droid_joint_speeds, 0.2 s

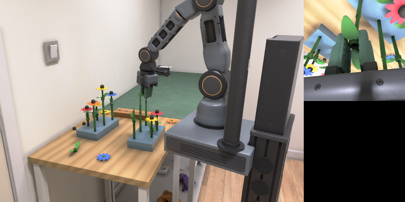R joints -1 4 134 -4 37 116, 389 -2 197, 10 -4 -99, -93 36 -10, 16. Torso joints 534. Base. Camera -246 964 544, 50 -81 -31, -85 -53 1

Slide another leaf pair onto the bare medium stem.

[0.01, 0.09, 0.01, -0.01, -0.09, 0.00, 0.84, 0.000, 0.000, 0.000, 0.00]
